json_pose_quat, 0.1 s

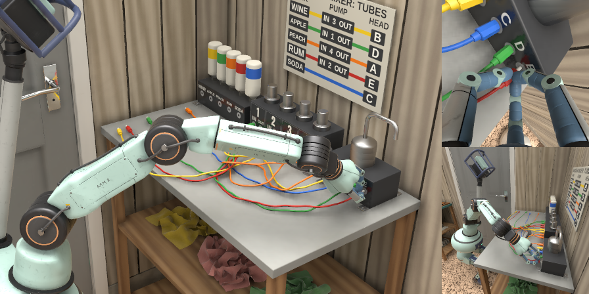R 695 -370 57, 73 4 -68, 38 -85 36, 3, tips 0 -13 144, 2 2 142, -11 7 145. Base. Camera -454 -1343 975, 51 71 -48, 82 -58 1
{"arm": {"position": [0.695, -0.370, 0.057], "rotation": [0.092, 0.879, 0.257, 0.391], "gripper": 0.003, "thumb": [0.000, -0.013, 0.144], "index": [0.002, 0.002, 0.142], "middle": [-0.011, 0.007, 0.145]}, "base": [0.000, 0.000, 0.000]}

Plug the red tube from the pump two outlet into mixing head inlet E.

{"arm": {"position": [0.691, -0.370, 0.057], "rotation": [0.094, 0.880, 0.253, 0.390], "gripper": 0.007, "thumb": [0.000, -0.016, 0.144], "index": [0.004, 0.003, 0.142], "middle": [-0.013, 0.008, 0.145]}}
